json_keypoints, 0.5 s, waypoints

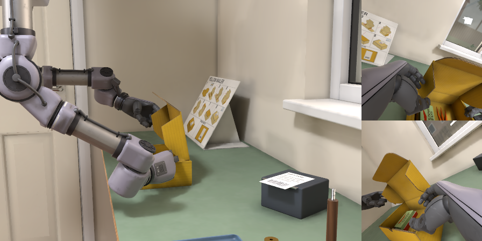R 340 -85 878, 0 97 -25, 98 5 19, 42, tips 23 20 125, 23 74 125, 5 78 126, -11 41 61, -27 39 55. L 375 122 950, 21 -79 -57, -97 -25 0, 33, tips 15 -23 123, 23 -73 125, 5 -69 125, -11 -40 65, -27 -37 59. Base. Camera 138 -1232 1180, 23 96 -16, 97 -24 -1
{"right": {"points": [340.1, -201.1, 908.0, 310.0, -86.6, 871.6, 370.4, -83.5, 883.5], "thumb": [23.1, 19.7, 124.7], "index": [23.0, 74.3, 125.0], "middle": [5.0, 78.3, 125.5], "ring": [-11.5, 40.9, 61.1], "little": [-27.3, 38.5, 55.1]}, "left": {"points": [349.9, 216.7, 1018.5, 349.4, 114.8, 949.7, 400.8, 128.3, 949.9], "thumb": [15.2, -22.9, 123.4], "index": [22.9, -73.2, 124.8], "middle": [5.0, -68.9, 125.1], "ring": [-11.3, -40.1, 64.8], "little": [-27.0, -37.4, 58.5]}, "base": [0.0, 0.0, 0.000]}

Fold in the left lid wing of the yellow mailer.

{"right": {"points": [335.7, -199.4, 898.4, 306.0, -84.6, 862.5, 366.2, -82.0, 873.3], "thumb": [15.1, 19.3, 124.3], "index": [22.7, 74.5, 125.0], "middle": [5.0, 75.3, 125.5], "ring": [-11.5, 40.4, 63.2], "little": [-27.3, 38.3, 57.4]}, "left": {"points": [347.0, 214.7, 1016.5, 342.5, 111.5, 947.7, 403.5, 128.1, 947.9], "thumb": [15.0, -18.0, 124.6], "index": [23.4, -77.2, 123.9], "middle": [5.0, -74.6, 125.4], "ring": [-11.4, -40.2, 65.1], "little": [-27.0, -37.4, 59.4]}, "base": [0.1, 0.1, 0.000]}
